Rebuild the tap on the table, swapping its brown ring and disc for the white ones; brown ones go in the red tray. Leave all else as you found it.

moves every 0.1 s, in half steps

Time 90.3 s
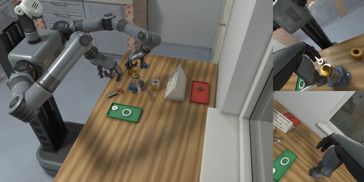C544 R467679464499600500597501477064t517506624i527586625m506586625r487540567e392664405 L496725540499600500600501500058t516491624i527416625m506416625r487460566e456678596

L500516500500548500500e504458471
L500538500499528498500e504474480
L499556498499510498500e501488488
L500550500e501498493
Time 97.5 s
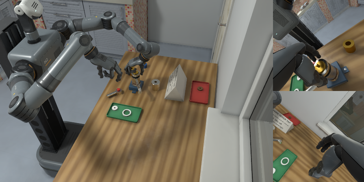C544 R467679464499600500597501477064t517506624i527586625m506586625r487540567e392664405 L495735540500600499598500483060t516492624i527415625m506415625r487460567e457673591

hold
hold
hold
hold
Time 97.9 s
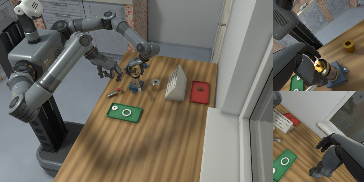C544 R467679464499600500597501477064t517506624i527586625m506586625r487540567e392664405 L495735540500600500598500483060t517492624i527415625m506415625r487460567e457673591

Rt500496500i500505500m500505500 L500500500500494500500t500495500i500505500m500506500
R500500500 L502500499500488500500t500489500i499511500m500511500
Ri500503500 L500500500500486500500t500488500i499512500m500512500
Rm500501500 L500500500500484500500t500494500i499512500m500512500
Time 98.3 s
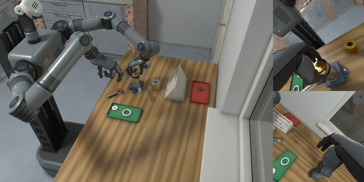C544 R467679464499600500597501478072t517503624i528591625m506591625r487540567e392664405 L495735540500600500600500491046t516486624i526422625m506424625r487460567e457673592

L499500498500472500500t501494499i500503499m500501499r500500499
L500500500500454500500t502485498i500506499m500503498r500500497
L502500499500428500500t502477496i499508498m500506497e486492546
L502500499500410500500i499509498r500500497
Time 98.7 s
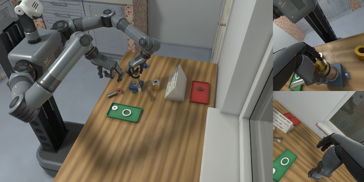C544 R468679464499600500597501477072t517502624i528591625m506591625r487540567e392664405 L496736540500600501595500533045t517485624i526422625m506424624r487460564e456672598

L500498500500402500500t502477496i499513498m500510498r500500497
L498498501498400501500r500500497e460478580
L500498500498400501500r500500497
L500498500500400500500i499512498r500500497
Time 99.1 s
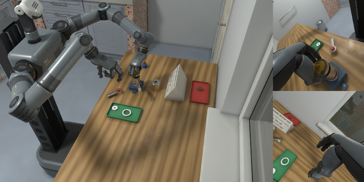C544 R468679464499600500597501477072t517502624i528591625m506591625r487540567e392664405 L496736540500600501555500583045t516485624i526423625m506424625r487460561e448668614

L500500500500400500500
L500500500499402498500r500499498e445462557
L500500500499412498500
L500500500500424500500e464462523
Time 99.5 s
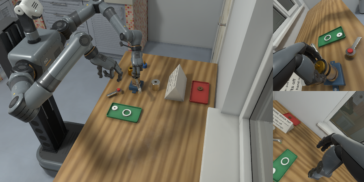C544 R467679464499600500597501477072t517502624i528591625m506591625r487540567e392664405 L496736540500600501480499598044t516485624i526423625m506425625r487459558e437662625

L500500500500430500500m500510497r500499499
L500500500500432500500
L499500498500436500500
L499500498499434498500e492526517
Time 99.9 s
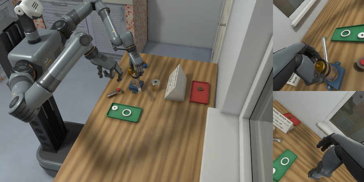C544 R467679464499600500597501477072t517502624i528591625m506591625r487540567e392664405 L496735540499600500436499577044t516485624i526423625m506425624r487458557e432658628

L499500498499424498500e500542515
L499500498500414500500
L499500498502406499500
L499500498502402499500
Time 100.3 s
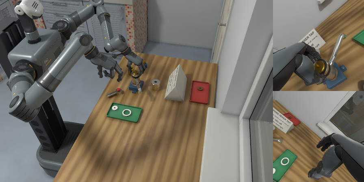C544 R468679464499600500597501477072t517502624i528591625m506591625r487540567e392664405 L495735540499600500402499522044t515485624i526423625m506424624r487458557e435664628

L499500498501414497500
L499498498502434499500t505477496r500499499
R502506510500498500500 L501486497502460499500
R508514523500494500500 L501470497
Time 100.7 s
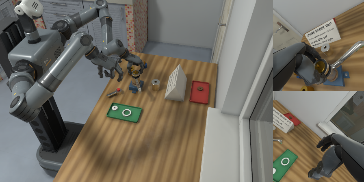C544 R468680465499600500598501479072t517502624i528591625m506591625r487540567e392664406 L495734540500600499402500480044t517485624i526423625m506424624r486457556e442666621

R516526543500492500500 L501450497
R521536559500492500500 L502438499503504501500
R527544573500490500500 L511454515503510501500
R532550584500490500500 L524478533502516499500
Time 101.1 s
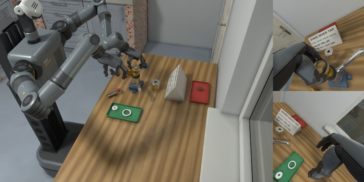C544 R473688479498600500599501485072t517502624i528591625m506591625r487540567e402666410 L497724541500600500401500485044t518485624i526423625m506425624r486457556e440663623

R535554590501490497500 L535510552500520500500e464494537
R534554592501490497500 L545536568500522500500t501477496
R532552589500490500500 L549552572500524500500
R533552586500490500500 L549562572500524500500
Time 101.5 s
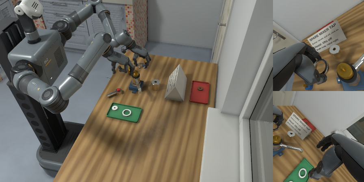C544 R479698496499600499600501492072t517502624i528591625m506591625r487540567e415670421 L505730554500600500400500500044t517485624i526423625m506425624r486457556e432663630

R532552584501490497500 L546572567500524500500
R532552584501490497500 L543582559499524498500
R533554586502490499500 L533588547499522498500
R531554587502490499500 L522592534500520500500
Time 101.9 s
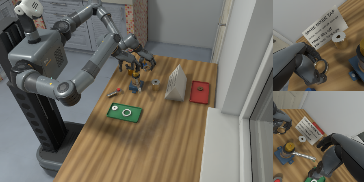C544 R487711517499600500600501500072t517502624i528591625m506591625r487540567e425674435 L514750568500600500402500520044t517485624i526423625m506425624r486457556e430669633

R532552584502490499500 L513584518500518500500e515528493
R532550582501490497500e530526570 L506566508499512498500e514520491
R527544573501490497500e523526564 L501544502499506498500e507518497
R522536561502492499500 L499524498
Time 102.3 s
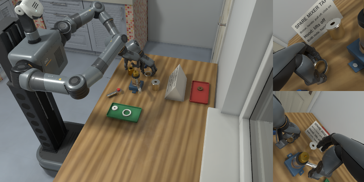C544 R494721534499600500600501508072t517502624i528591625m506591625r487540567e432679450 L516763569500600500404500528045t517485624i526423625m506425624r486457556e433674632

R516526543502492499500 L500510500500500500500
R511518528501492497500
R509510514
R506504504500498500500
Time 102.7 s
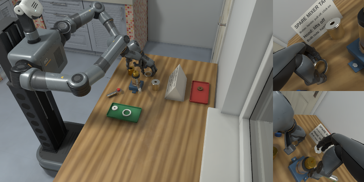C544 R495725540500600500599500512072t517502624i528591625m506591625r487540567e433681456 L516763569500600500404500528045t517485624i526423625m506425624r486457556e433674632

hold
hold
L500500500
R500500500
hold
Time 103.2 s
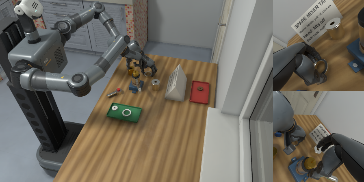C544 R496725540500600500599500512072t517502624i528591625m506591625r487540567e433681456 L516763569500600500404500528044t517485624i526423625m506425624r486457556e433674632

L500500500
Rt500498500 Lt501478496i499511498m500509498
R499512498t500503500i500495500m500495500 Lt501490499i500505499m500504499
R497532497 Lt501500500i500499500m500501500
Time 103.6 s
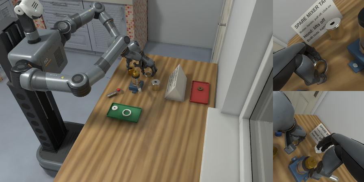C544 R495727540500600500599500512069t517503624i527588625m506589625r487540567e433681455 L516763569500600500404500528046t517485624i526422625m506424625r486457556e433674632

R496550495i500495500m500495500 Lt500501500m500499500
R498560496t500503500i500495500m500495500 Lt500502500i500499500m500499500
R499558498t500503500i500495500m500495500 Lt500502500i500498500m500498500
R500548500t500503500i500495500m500495500 Lt500503500i500497500m500497500
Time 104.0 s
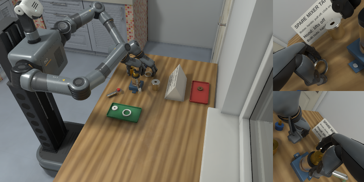C544 R495739539500600500599500512059t517507624i527582625m506582625r487540567e433686455 L516763569500600500404500528050t517488624i527420625m506422625r486457556e433674632

R498536501t500503500i500495500m500495500 Lt500508500i501492500m500489500r500502504
R500524500t500503500i500495500m500495500 Lt500509500m500489500r500501505
R500512500t500503500i500495500m500495500 Lt500505500m500490500r500501505
Rt500504500i500495500m500495500 Lt500501500m500494500r500501506
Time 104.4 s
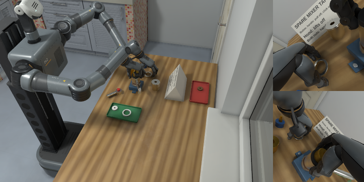C544 R495743539500600500599500512050t517510624i526577625m506577625r487540567e432688455 L516763569500600500404500528067t517496624i527413625m506411624r487459561e433674632

Rt500504500i500501500m500500499 Lt500499500r500501505
Rt500504500i500501500m500501500 Lr500501504
Rt500501500i500498500m500498500 Lm500499500
Rt501521496i499486497m500487497r500500498 Lm500501500
R500500500497500499500t503540488i498477494m500478492r500500497 Lm500502500
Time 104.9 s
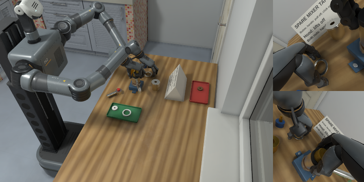C544 R495743539500600500599500512045t517514624i526576625m506576625r487540566e432688455 L516763569500600500404500528068t517495624i527413625m506409624r487460566e433675632

R498496501493500499500t505551480i498472491m500473489r500500497 Lm500503500
R498488501488500499500m500474490r500500497 Lm500503500
R499480503486500498500t506551479i498470491m500472489r500500497
R498470501490500498500r500500497 Lm500502500
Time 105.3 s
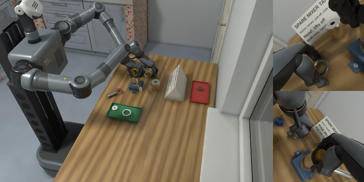C544 R495741539501600492599500512043t516516624i526575624m506575624r487540562e433686458 L516763569500600500404500528066t517495624i527413625m506411624r487460566e433674632

R497460499r500500497
R499448498e501480497 L497502499
R497436499t508551479r500501497e502478504
R497432499
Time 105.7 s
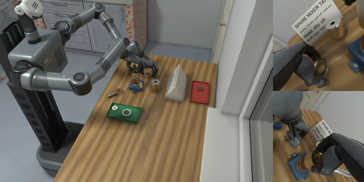C544 R495731539501600491599500512042t515516624i526575625m506575625r487540559e434681458 L516763569500600500404500528066t517495624i527413625m506412624r487460566e433675632

R497434499 L498500501
R500432496498500501500r500501499 L498490501m500501501
R502428490 L498476501
R510426473 L495454494498500501500
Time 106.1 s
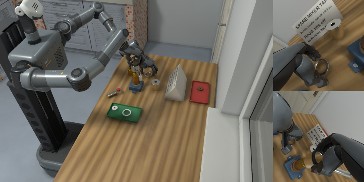C544 R495717538501600491599500512042t515516624i526574625m506575625r487542557e434674458 L516761570500600500404500528065t517495624i527413625m506413625r487460566e432674632

R519428451 L489436485492502502500m500499500
R528432432 L480426472488502503500e482462508
R531436424t509551478r500501500e488486459 L469422453486502504500
R531442419 L461424441485500505500
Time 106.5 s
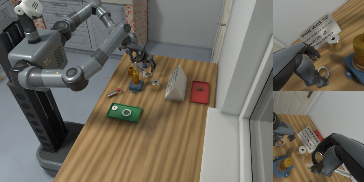C544 R501702525501600491599500512042t515515624i526574625m506575625r487542557e432669451 L512746563498600492404501529066t517495624i527413625m506412625r487460566e428667634

R533446419 L456432439485500505500
R534442420 L455434437484502508500
R532444421 L455436437483502506500
R532444421 L460444443483502506500
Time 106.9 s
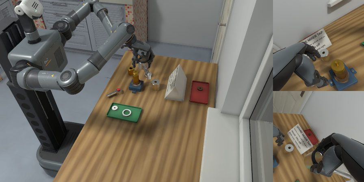C544 R508690508501600491599500512042t517515624i526574625m506574625r486543557e429666444 L502731549494598480404500529066t517495624i527413625m506412625r487460566e426663635

R532446421 L467452453485502505500
R529452429 L476464467485502507500
R524460443 L483476477485500505500
R516470459 L490486487490500502500
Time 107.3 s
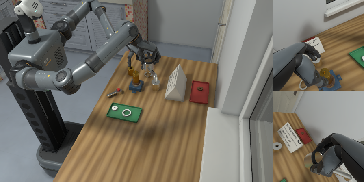C544 R515680493501600491599500512042t517515624i526574625m506574625r486543557e426662441 L497723541491595469405500530066t517495624i527413625m506412625r487460566e424661635

R511478471 L496494495496500502500
R506488484 L500498500
R501494493
hold
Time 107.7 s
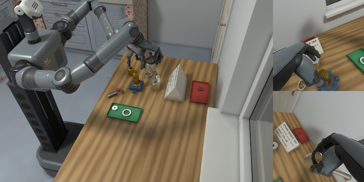C544 R516677489501600491599500512042t517515624i526574625m506574625r486543557e426661440 L496722540490594468405500530066t517495624i527413625m506412625r487460566e424661635

hold
hold
hold
L498518501t500499500i500501500m500501500
L499540503t500496500i500503500m500502499
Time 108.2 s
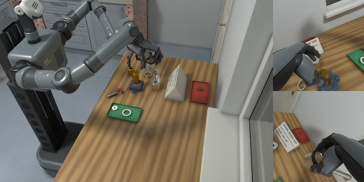C544 R516677489501600491599500512042t517515624i526574625m506574625r486543557e426661440 L496724540490594468404500530066t517495624i527413625m506412625r487460566e424662636

L499560503t500499500i500501500m500501500
L501574502
L500580500i500499500e519526493
L500578500
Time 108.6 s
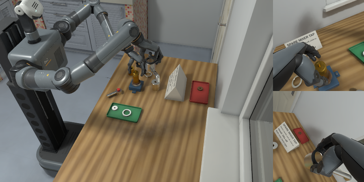C544 R516677489501600491599500512042t517515624i526574625m506574625r486543557e426661440 L496739541490594468405500530063t517493624i527414625m506413625r487460566e428667635

L500570500
L498560501
L498542501
L500524500
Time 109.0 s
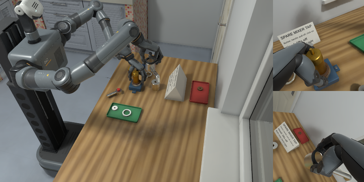C544 R516677489501600491599500512042t517515624i526574625m506574625r486543557e426661440 L496751541490594468405500530063t517493624i527414625m506413625r487460566e430673634

L500510500
hold
hold
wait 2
L500500500t500498500i500503500m500503500
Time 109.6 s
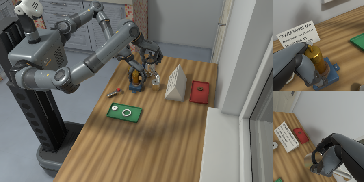C544 R516677489501600491599500512042t517515624i526574625m506574625r486543557e426661440 L496753541490594468405500530064t517493624i527414625m506413625r487460566e431674634

L500502500t500496500i500505500m500505500
Li500505500m500505500
Lt500496500i500505500m500505500
Lt500496500i500505500m500506500
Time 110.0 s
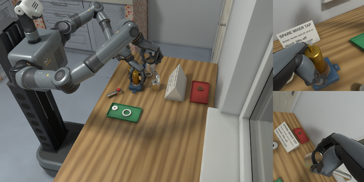C544 R516677489501600491599500512042t517515624i526574625m506574625r486543557e426661440 L496754541490594468405500530053t517489624i527420625m506419625r487460566e431674633

Lt500496500i500505500m500506500
Lt500501500i500505500m500506500
Li500505500m500503500
Lt500496500i500501500m500502499
L497498499t501488499i500502499m500504498r500499498
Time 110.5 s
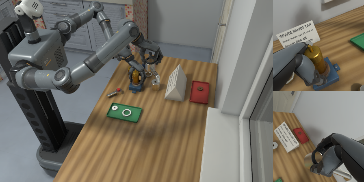C544 R516677489501600491599500512042t517515624i526574625m506574625r486543557e426661440 L496754541490594468405500530048t517489624i526425625m506424625r487460566e431674633

L497484499t501482498i500505499m500507498r500500497
L498466501i499507499m500507498r500500497
L500450500t501483498i499509499m500509498r500500497
L499440498r500500497
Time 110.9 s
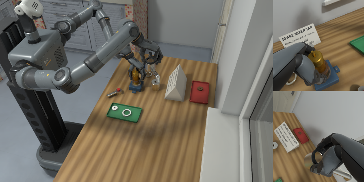C544 R516677489501600491599500512042t517515624i526574625m506574625r486543557e426661440 L496747541490594467405500530045t517486624i526424625m506425624r487460563e429671634

L500434500r500500497
L498432501r500500497
L498434501
L498434501r500499498
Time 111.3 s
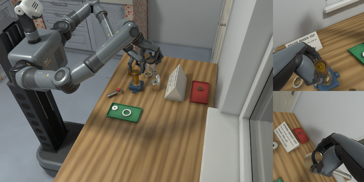C544 R516677489501600491599500512042t517515624i526574625m506574625r486543557e426661440 L496733541490594467404500530045t517486624i526425625m506425624r487460559e426665635

L500436504500498500500e484470503
L502440514502494499500
L506456541504490500500r500499499
L513474571506488499500
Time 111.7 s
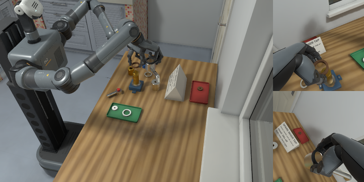C544 R516677488501600491599500512042t517515624i526574625m506574625r486543557e426661440 L497721545492595469403500525045t517486624i526425625m506425624r487458558e421660637

L518488591505486497500
L519500602506486499500
L518506606506486499500
L518508606506484499500
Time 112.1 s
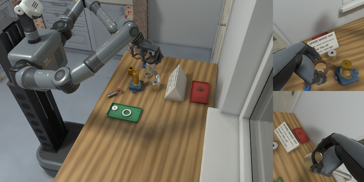C544 R516677489501600491599500512042t517515624i526574625m506574625r486543557e426661440 L500720563495596471401500517045t516486624i526425625m506425624r487458557e410658642

L518510606506484499500
L520510605506484499500
L520510605506482499500
L520508605507482501500
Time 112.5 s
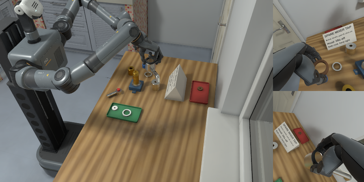C544 R516677489501600491599500512042t517515624i526574625m506574625r486543557e426661440 L505722589499597476400500503045t517486624i526425625m506425624r487458557e402657644

L519508603509482500500
L519508603509482500500
L520508605509482500500
L520508605507482501500
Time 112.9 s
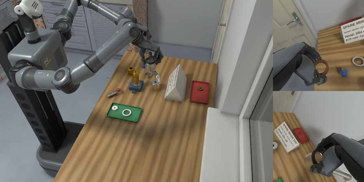C544 R516677489501600491599500512042t517515624i526574625m506574625r486543557e426661440 L509724613502598482401500489045t516486624i526425625m506425624r487458557e399657644

Rt509551478m500472488 L519510603507482501500
L519510603509482500500
L519508603509482500500
L520508605507482501500
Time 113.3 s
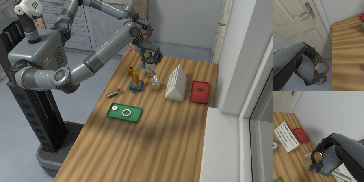C544 R516677489501600491599500512042t521515624i526574625m506573625r486543557e426661440 L513726636503599487403500476045t516486624i526425625m506425624r487458557e400657644

L520508605507482501500
Rt504552478m500474488 L520508605507482501500
L519510603507482501500
L520510605507484501500
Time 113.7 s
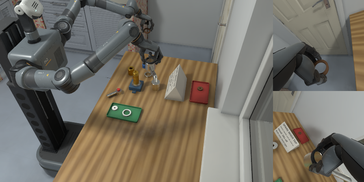C544 R516677489501600491599500512042t520515624i526574625m506573625r486543557e426661440 L517729659503600492407500463045t517486624i526425625m506425624r487458557e405660643

L521508603507484501500
Rt503552478 L520508599505484502500e550512484
L517506585505486502500e549512482
L517500569507486501500
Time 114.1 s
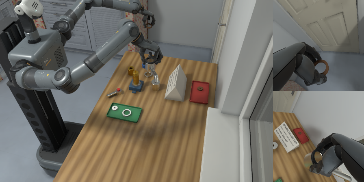C544 R516677489501600490599500512042t519515624i526574625m506573625r486543557e426661440 L521730678502600495411499454045t516486624i526425625m506425624r487458557e416663641

L510506550508486503500
L508502536505486502500
L502500519
hold
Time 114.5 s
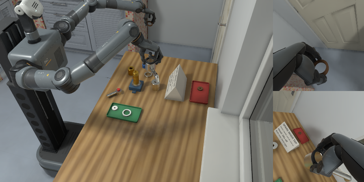C544 R516677489501600491599500512042t518515624i526574625m506574625r486543557e426661440 L523731689500600499416499446045t517486624i526425625m506425624r487458557e422666638

L500498500502500499500
hold
hold
Lt502483498m500507499r500499499
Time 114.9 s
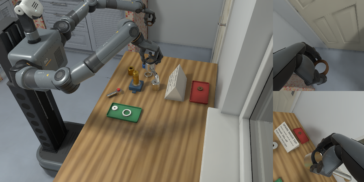C544 R516677489501600491599500512042t518515624i526574625m506574625r486543557e426661440 L523731689500600500416500446045t517486624i526425625m506425624r487458557e421666638

B500500494
B501500484
B502500470
L504498494 B502500458
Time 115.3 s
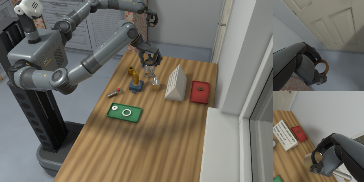C544 R515677483501600490600500508042t518515624i526574625m506574625r486543557e423661437 L529731682500600500414500449045t517486624i526424625m506425625r486457556e426666635

R501500493 B502500448
R499500494 L502498495 B503500439
L498498496 B503500433
R497498499 B503500428
